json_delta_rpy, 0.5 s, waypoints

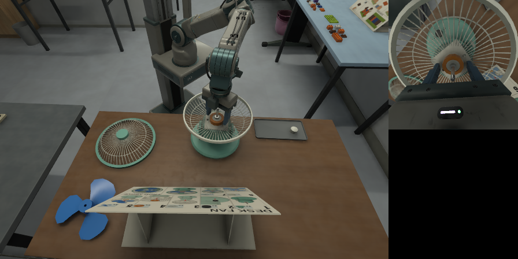R 581 -284 906, 0 -1 -100, 99 13 -1, 66. Base. Camera 874 -643 1430, -46 39 -79, 68 74 -3

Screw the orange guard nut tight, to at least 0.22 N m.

{"arm": {"rotation": {"roll": 0.0, "pitch": 0.0, "yaw": -0.1}, "grip": 0.53}}
